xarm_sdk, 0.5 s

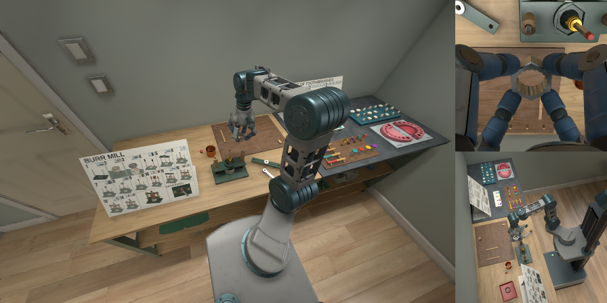R 511 -57 1053, 1 0 -100, 69 72 0, 40, tips 0 -29 157, 30 0 157, 0 30 158, -30 0 157. Base. Head -15 50. Camera 14 143 1562, 62 -17 -76, -26 -97 0
arm.set_servo_cartesian([511.0, -57.4, 1052.7, 179.8, 0.3, 136.0])
arm.set_gripper_position(211)
arm.move_thumb(0.0, -29.2, 157.0)
arm.move_index(29.7, 0.0, 157.1)
arm.move_middle(0.0, 29.7, 157.5)
arm.move_ring(-29.7, 0.0, 157.1)
base.move(0.0, 0.0, 0.0)
head.move(-15.1, 49.9)

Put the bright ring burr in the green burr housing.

arm.set_servo_cartesian([468.7, 8.5, 1051.9, 179.8, -0.2, 136.1])
arm.set_gripper_position(135)
arm.move_thumb(0.0, -15.1, 151.1)
arm.move_index(9.0, 0.0, 147.8)
arm.move_middle(0.0, 6.8, 146.9)
arm.move_ring(-9.0, 0.0, 147.8)
base.move(0.1, 0.0, 0.0)
